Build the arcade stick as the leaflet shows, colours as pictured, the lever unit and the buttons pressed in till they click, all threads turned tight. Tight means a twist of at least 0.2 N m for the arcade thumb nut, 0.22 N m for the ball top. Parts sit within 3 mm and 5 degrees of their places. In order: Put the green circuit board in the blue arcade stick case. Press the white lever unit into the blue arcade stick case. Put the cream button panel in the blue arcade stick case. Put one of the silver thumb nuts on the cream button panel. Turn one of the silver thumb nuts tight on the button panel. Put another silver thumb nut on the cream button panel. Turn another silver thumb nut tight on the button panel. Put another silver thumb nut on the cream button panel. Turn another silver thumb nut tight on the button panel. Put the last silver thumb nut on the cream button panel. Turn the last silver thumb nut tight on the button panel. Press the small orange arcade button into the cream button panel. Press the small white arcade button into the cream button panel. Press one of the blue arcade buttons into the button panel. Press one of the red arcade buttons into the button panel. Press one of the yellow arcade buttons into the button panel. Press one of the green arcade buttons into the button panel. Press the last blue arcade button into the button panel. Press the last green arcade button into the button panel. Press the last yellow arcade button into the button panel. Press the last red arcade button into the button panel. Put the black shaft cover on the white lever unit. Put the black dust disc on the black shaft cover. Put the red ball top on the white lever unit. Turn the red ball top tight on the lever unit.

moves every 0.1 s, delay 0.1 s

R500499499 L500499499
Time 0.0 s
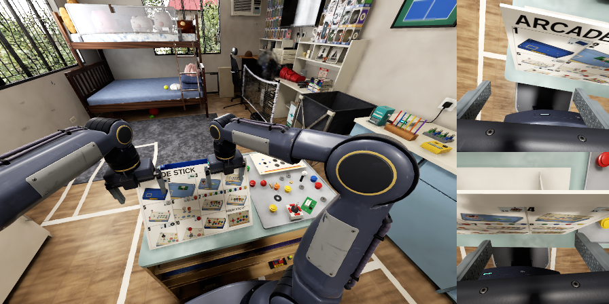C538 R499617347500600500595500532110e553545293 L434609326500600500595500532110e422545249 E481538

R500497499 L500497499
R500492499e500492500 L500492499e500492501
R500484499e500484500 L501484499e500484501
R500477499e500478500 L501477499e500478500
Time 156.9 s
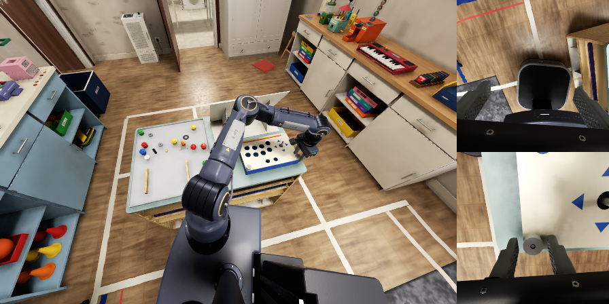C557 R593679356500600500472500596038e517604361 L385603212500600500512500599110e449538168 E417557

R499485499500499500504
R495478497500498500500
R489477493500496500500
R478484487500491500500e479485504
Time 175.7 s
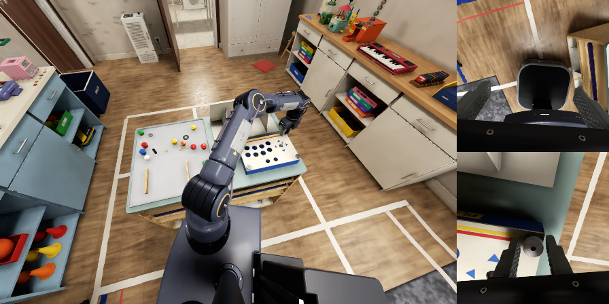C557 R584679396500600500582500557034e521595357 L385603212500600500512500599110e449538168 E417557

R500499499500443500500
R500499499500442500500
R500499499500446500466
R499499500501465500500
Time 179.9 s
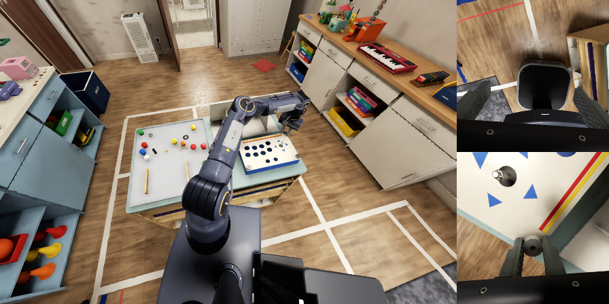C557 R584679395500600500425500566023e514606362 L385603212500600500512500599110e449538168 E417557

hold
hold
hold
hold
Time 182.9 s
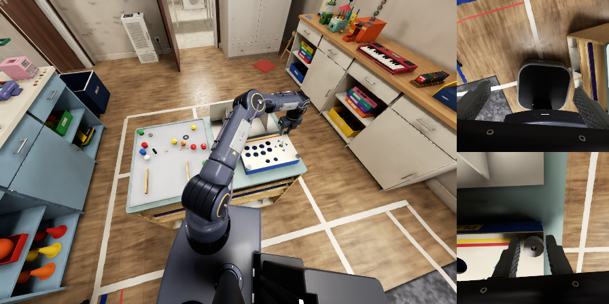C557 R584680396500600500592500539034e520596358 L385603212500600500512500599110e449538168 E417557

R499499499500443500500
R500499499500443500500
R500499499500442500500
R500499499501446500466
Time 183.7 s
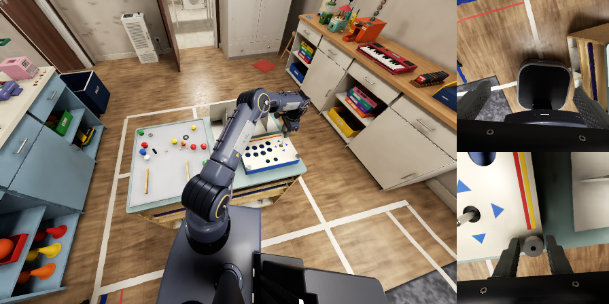C557 R584679396500600500482500598033e523592355 L385603212500600500512500599110e449538168 E417557

hold
hold
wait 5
R499499500500508500500
R499499500500518500500e496504503
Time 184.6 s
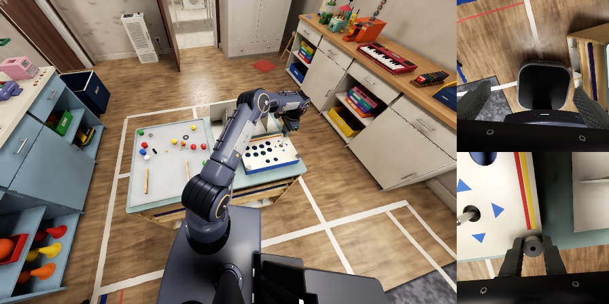C557 R583679396500600500482500598024e523592355 L385603212500600500512500599110e449538168 E417557

R500499500500534500500
R500499500500547500500
R500499499500554500500
R499499499500556500500
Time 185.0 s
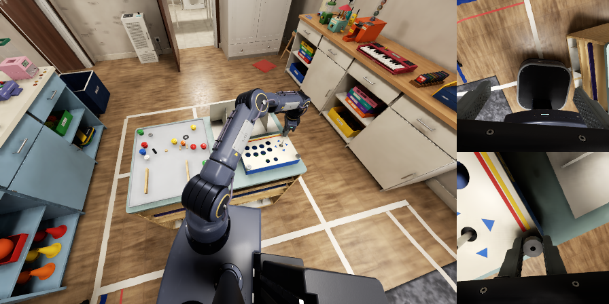C557 R584679396500600500526500597024e522594356 L385603212500600500512500599110e449538168 E417557

R499499499500556500500
R499499499500555500500e494507505
R499499498500555500500
R499499498500555500500
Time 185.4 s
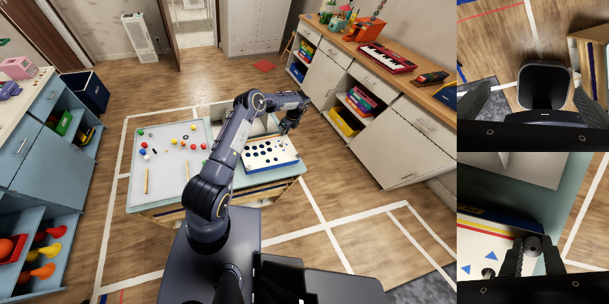C557 R583679396500600500587500549024e520595358 L385602212500600500512500599110e449538168 E417557

R499499498500556501500
R498499497500556501500
R498499497500556501500
R498499498500556501500
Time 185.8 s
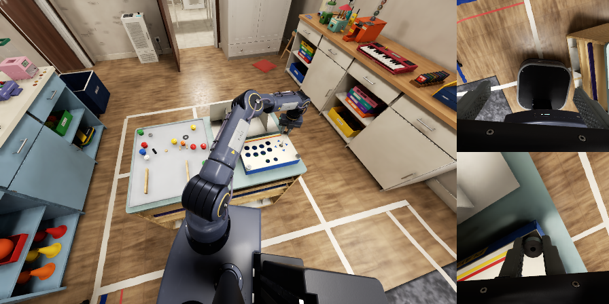C557 R584679396501600500596499472023e518597359 L385602212500600500512500599110e449538167 E417557

R497499498500556501500e497507504
R497499498500556501500
R497499498500556501500
R496499499500555501500
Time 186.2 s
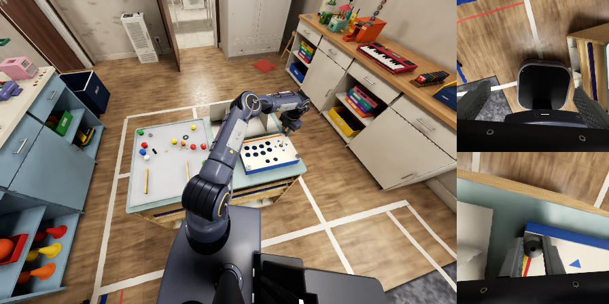C557 R584680396501600500546500411023e517600360 L385603212500600500512500599110e449538167 E417557

R496499499500555501500e496507503
R496499499501556501500e495506503
R496499500501556501500e497504502
R496499500501555501500e498504502
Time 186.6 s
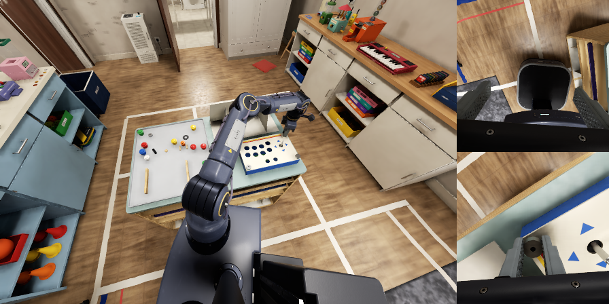C557 R584680395501600500468500405023e516602361 L385603212500600500512500599110e449538168 E417557

R496499501501554501500e497505502
R497499501501555501500
R497499501501555501500
R497499501501556500500
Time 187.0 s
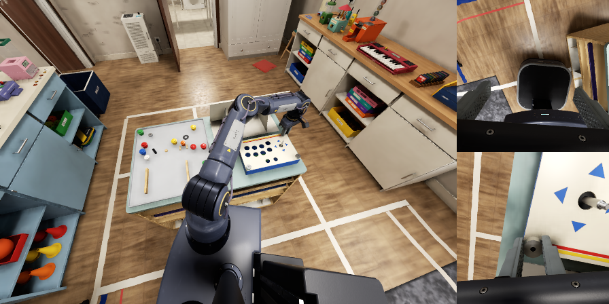C557 R584679395500600499410500456023e515604362 L385603212500600500512500599110e449538168 E417557

R497499502501556500500
R498499502501555500500e497505502
R498499502501555500500
R499499502501553500511
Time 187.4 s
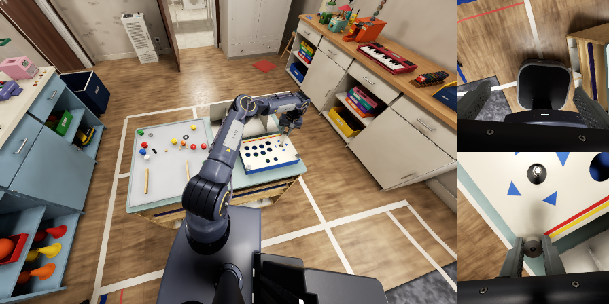C557 R584680395500600499406500534023e515605362 L385603212500600500512500599110e449538168 E417557

R499499501501535500500
R499499501501515500500
hold
hold
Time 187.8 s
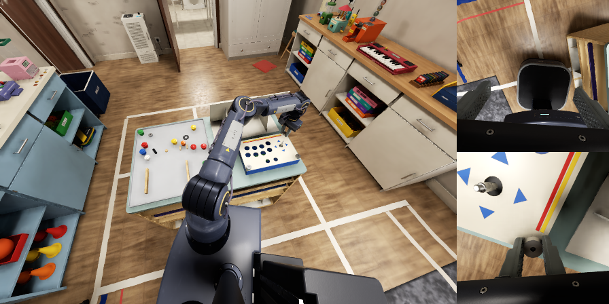C557 R583680395500600499435500576023e514606362 L385603212500600500512500599110e449538168 E417557

R501498499
hold
hold
hold
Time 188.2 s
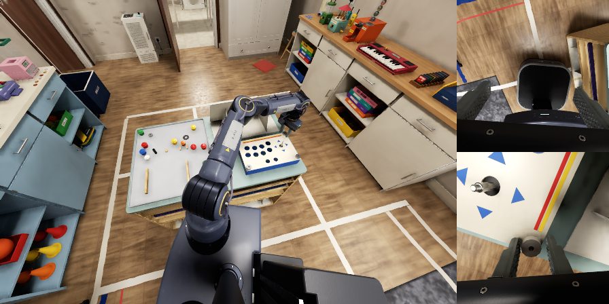C557 R583680396500600500435500576034e514606362 L385603212500600500512500599110e449538168 E417557

hold
hold
hold
R501499499
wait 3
R500499499500477500500
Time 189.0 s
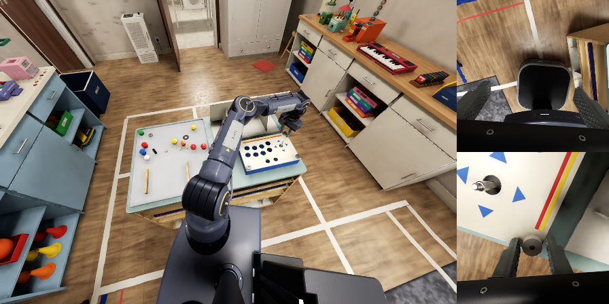C557 R584680396500600500435500576034e514606362 L385603212500600500512500599110e449538168 E417557

R500499499500454500500e501501500
R500499499500443500500
R499500499500444500500
R500499499500443500500
